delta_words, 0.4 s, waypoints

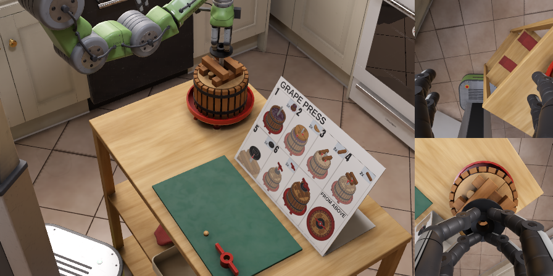R 52 1067 1468, 0 100 0, 13 0 99, 8, tips 20 -12 146, 18 12 146, -18 7 145, -18 -10 146. L -267 1045 1676, 0 100 0, 92 0 -38, 126, tips 18 74 147, 18 -74 147, -18 -74 147, -18 74 147. Base. Camera 1328, 1 71 71, 100 -1 0

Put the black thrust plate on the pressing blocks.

R right 3 down 6 away 2 tipleft 1 close 8t499508497i500484493m500488494r500513494 L right 0 tipaway 0 B500500500
